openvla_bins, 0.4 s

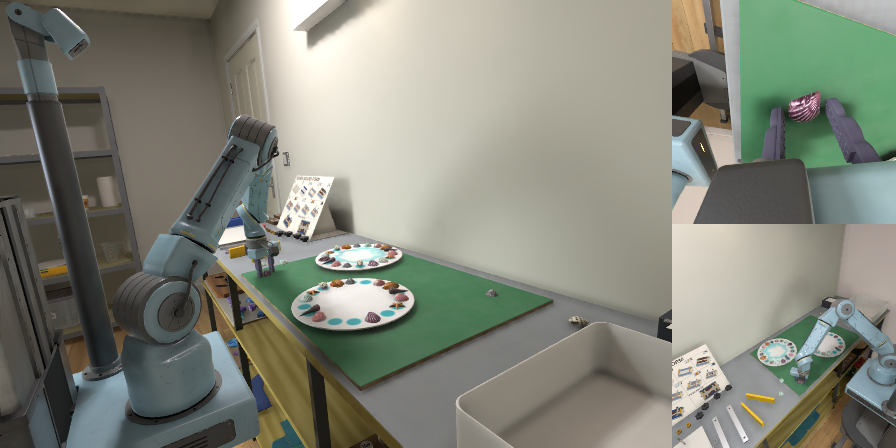R -237 155 1160, 9 98 20, 56 -21 80, 42. Camera 1221, -9 -98 -20

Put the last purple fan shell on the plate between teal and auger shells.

128 127 128 128 128 128 99
